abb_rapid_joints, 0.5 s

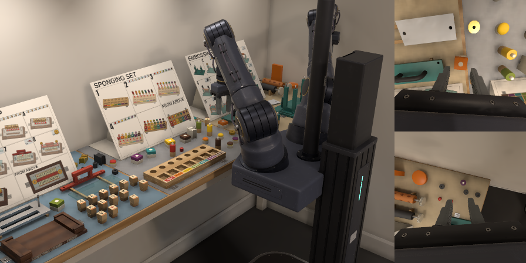R joints 43 37 -37 42 14 74 4, 341 -763 206, 6 -21 -98, -95 -31 0, 30. L joints -35 61 9 75 -27 61 45, 455 -131 75, 0 0 -100, 20 98 0, 40. Torso joints 485. Base. Camera -778 1435 840, 61 -69 -40, -75 -66 1
T_ROB_R: MoveAbsJ [42.8,37.3,-37.3,41.8,14.0,74.5,3.6], vmax, fine, tool0;
T_ROB_R: g_MoveTo 29.9;
T_ROB_L: MoveAbsJ [-34.8,60.8,9.2,74.7,-26.6,61.3,45.2], vmax, fine, tool0;
T_ROB_L: g_MoveTo 39.8;
Set_torso [485.4];
Set_base [0.0,0.0,0.0];

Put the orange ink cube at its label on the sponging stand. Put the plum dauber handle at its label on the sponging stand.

T_ROB_R: MoveAbsJ [43.2,46.3,-40.3,48.9,18.0,58.7,13.6], vmax, fine, tool0;
T_ROB_L: MoveAbsJ [-34.8,60.8,9.2,74.7,-26.7,61.3,45.2], vmax, fine, tool0;
Set_base [0.0,0.1,0.0];
